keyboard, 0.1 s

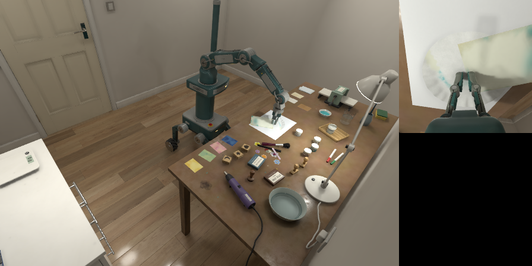R 548 932 1231, -2 100 1, -90 -2 44, 9. Base. Camera 946, 2 65 76, 100 -3 0

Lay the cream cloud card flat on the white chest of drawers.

> a1 f2 w1 z4
